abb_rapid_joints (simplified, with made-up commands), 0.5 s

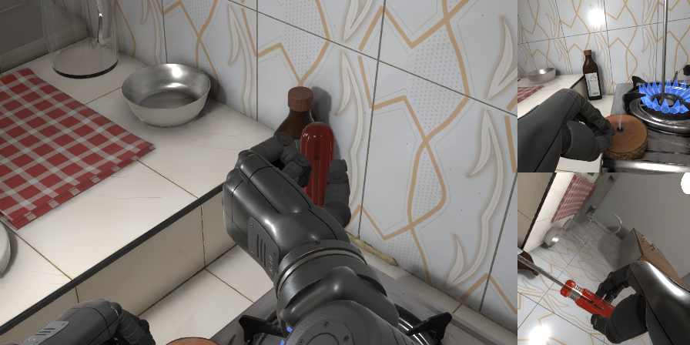R joints 86 5 -62 42 -67 21 43, 785 55 275, 98 20 -3, -20 98 -2, 17, tips 15 30 124, 24 63 125, 6 63 125, -10 43 56, -22 41 51. L joints 61 38 -65 85 14 -39 92, 690 167 31, 49 -42 -76, -87 -32 -38, 0, tips 14 -42 124, 22 -51 126, 4 -50 125, -13 -51 122, -28 -53 109. Torso joints 265. Base. Camera 387 -188 626, 63 47 -61, 60 -80 0
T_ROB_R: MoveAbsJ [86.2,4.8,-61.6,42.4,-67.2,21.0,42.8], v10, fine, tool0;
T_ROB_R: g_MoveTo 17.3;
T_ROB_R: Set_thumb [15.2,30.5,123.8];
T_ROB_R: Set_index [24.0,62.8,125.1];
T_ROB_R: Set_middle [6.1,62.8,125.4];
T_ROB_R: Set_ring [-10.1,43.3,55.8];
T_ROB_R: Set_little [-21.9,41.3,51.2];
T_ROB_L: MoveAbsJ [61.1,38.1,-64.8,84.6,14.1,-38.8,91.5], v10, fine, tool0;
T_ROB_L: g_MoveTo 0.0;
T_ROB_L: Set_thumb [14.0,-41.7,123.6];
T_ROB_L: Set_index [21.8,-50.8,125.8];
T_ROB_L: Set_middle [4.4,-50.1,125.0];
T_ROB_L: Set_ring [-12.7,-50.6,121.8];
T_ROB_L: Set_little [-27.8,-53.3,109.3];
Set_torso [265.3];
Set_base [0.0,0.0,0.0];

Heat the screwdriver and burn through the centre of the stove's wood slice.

T_ROB_R: MoveAbsJ [86.3,4.7,-61.6,42.3,-67.1,21.1,42.7], v10, fine, tool0;
T_ROB_R: g_MoveTo 2.4;
T_ROB_R: Set_thumb [16.3,55.0,114.2];
T_ROB_R: Set_index [21.4,50.4,120.6];
T_ROB_R: Set_middle [5.5,50.0,119.6];
T_ROB_L: MoveAbsJ [60.9,37.9,-65.0,84.3,14.1,-38.7,91.5], v10, fine, tool0;
T_ROB_L: Set_thumb [14.3,-43.9,122.8];
T_ROB_L: Set_index [20.9,-48.2,125.3];
